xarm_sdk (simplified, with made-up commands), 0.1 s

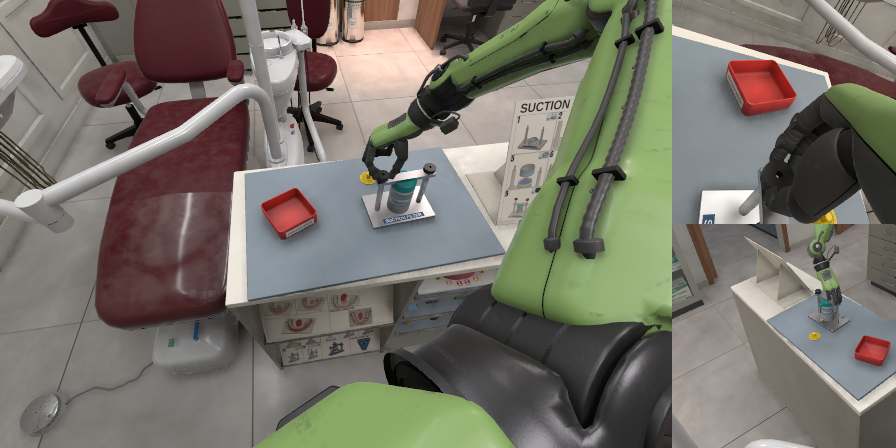R 476 -385 154, -13 7 -99, 69 72 -4, 19, tips 14 30 124, 24 64 125, 6 62 124, -10 41 62. Base. Camera 113 -39 631, 50 -30 -81, -52 -86 0
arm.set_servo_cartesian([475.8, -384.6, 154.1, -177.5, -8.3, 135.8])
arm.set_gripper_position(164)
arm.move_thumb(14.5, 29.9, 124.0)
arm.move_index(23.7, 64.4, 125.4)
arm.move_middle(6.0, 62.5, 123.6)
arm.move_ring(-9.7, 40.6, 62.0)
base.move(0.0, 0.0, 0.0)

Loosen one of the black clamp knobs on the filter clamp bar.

arm.set_servo_cartesian([474.8, -384.1, 154.8, -176.5, -2.8, 152.3])
arm.set_gripper_position(28)
arm.move_thumb(16.5, 44.9, 120.0)
arm.move_index(22.7, 55.4, 123.4)
arm.move_middle(6.0, 59.5, 122.6)
arm.move_ring(-9.7, 40.6, 59.0)
